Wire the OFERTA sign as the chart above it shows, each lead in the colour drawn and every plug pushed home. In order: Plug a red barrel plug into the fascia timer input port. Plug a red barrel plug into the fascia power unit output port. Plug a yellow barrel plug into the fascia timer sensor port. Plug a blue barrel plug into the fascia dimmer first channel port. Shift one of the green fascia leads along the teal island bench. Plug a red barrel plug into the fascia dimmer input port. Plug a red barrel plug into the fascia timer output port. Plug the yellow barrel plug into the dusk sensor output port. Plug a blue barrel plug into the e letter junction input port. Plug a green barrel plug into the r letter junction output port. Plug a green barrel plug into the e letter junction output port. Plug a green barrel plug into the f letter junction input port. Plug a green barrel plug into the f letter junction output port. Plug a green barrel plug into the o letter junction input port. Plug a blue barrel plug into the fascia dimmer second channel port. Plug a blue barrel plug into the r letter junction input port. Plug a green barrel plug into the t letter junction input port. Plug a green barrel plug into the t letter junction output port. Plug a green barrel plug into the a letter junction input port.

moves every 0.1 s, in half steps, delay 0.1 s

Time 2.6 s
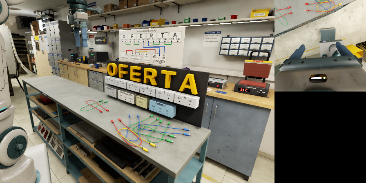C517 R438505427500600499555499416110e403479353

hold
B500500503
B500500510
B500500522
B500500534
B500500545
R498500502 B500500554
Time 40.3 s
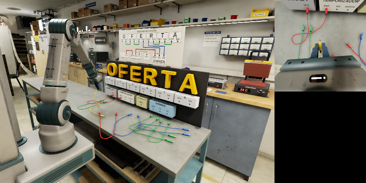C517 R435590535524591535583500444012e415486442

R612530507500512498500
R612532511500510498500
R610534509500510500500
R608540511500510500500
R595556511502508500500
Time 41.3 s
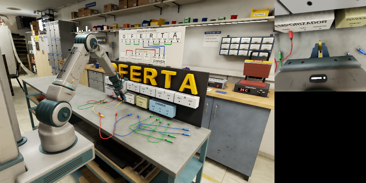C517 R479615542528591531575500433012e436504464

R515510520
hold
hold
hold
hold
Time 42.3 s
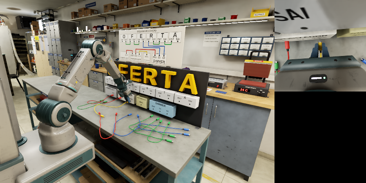C517 R485617548528591531575500434012e440508467

R512500514
R516500518
R519500521
R517500521
R510500514
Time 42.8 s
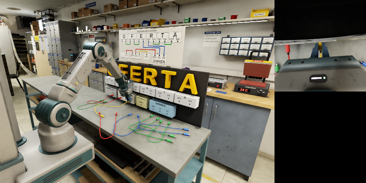C517 R487617550527591530575499434012e442510468

R503500505505500497500
R498500500
R496500497
hold
hold
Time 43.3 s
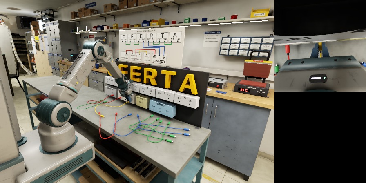C517 R487617550529590532575500434012e441509468

R498498498500500500518
hold
hold
hold
R500498498
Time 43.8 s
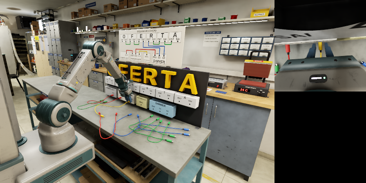C517 R487617550529590532575499434030e440509468

R495484493
R490466485500498500500
R493452463500490500500
R502450442500480500500
R518466428500470502500
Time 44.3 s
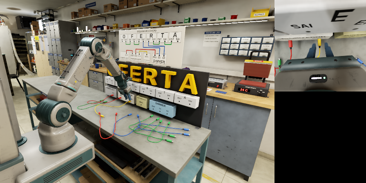C517 R486609543527590534579499439030e441502459

R526486425500464502500
R532500426500460502500
R532502426500460500500
R534502426500460500500
R532502426500460500500
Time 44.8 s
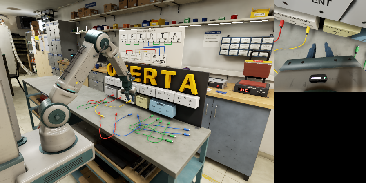C517 R493607524514590541595500468030e456498438

R532502426500460502500
R533504424500460502500
R535506424500462500500
R535512424502462500500e561534407
R532526432502468500500e557540421
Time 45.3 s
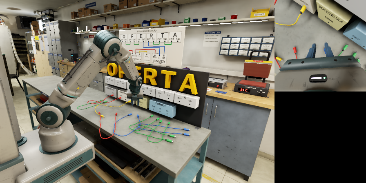C517 R501608506499590543600500502030e472503415

R528540443500478502500e550542444
R516546470498488502500e535534479
R505540493e524524501
R502526502500498500500e511512508
Re503504505
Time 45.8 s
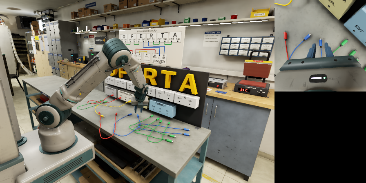C517 R505617498493590543599501513030e480510409

hold
hold
R499516504
R499530508500498500500
R499538510
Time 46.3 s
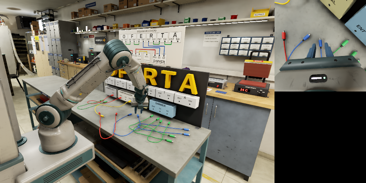C517 R505620499493590543599501513030e481512410

R501534510
R499528508
R499520506498500498491
R499512504
hold
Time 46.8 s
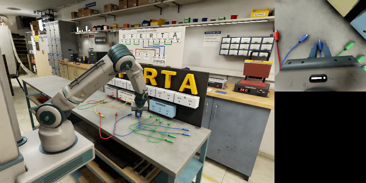C517 R504626501493590542599501514021e484515414

R500500500
R500500500500500500479
hold
hold
hold
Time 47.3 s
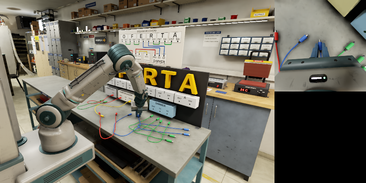C517 R505626501494590542599500514012e483515414

R500498500
R502482498
R504458499500502500500
R509428495502514500500
R513408494500530500500
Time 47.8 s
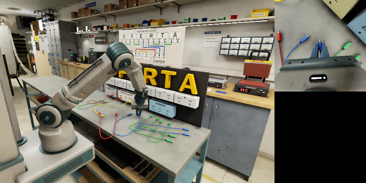C517 R505619501495590543599500510012e480511412

R528398486500546500500
R545406478500554500500
R572440463502560500500
R591480452500562500500
R593528456500562500500
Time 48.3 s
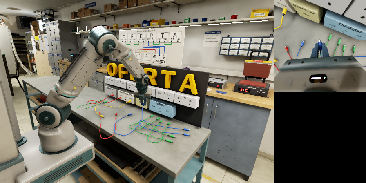C517 R519601493515590540593501465012e466498413

R581560469500560500500
R565574499500548498500
R553566523498534498500
R540546534498518498500
R530526530
